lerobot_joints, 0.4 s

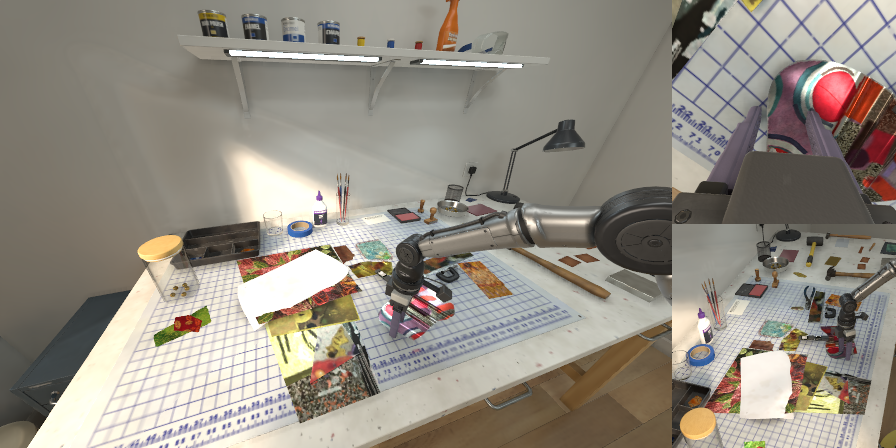R joints -27 21 20 87 1 52 -13, 407 211 13, 0 1 -100, 64 -77 -1, 46. Camera 87 474 530, 83 -25 -49, -29 -96 0
{"j1.pos": -27.2, "j2.pos": 21.3, "j3.pos": 20.2, "j4.pos": 86.5, "j5.pos": 0.6, "j6.pos": 51.8, "j7.pos": -13.1, "grip.pos": 58}

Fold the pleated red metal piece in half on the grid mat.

{"j1.pos": -28.4, "j2.pos": 17.7, "j3.pos": 21.9, "j4.pos": 91.0, "j5.pos": 1.1, "j6.pos": 49.6, "j7.pos": -12.3, "grip.pos": 58}
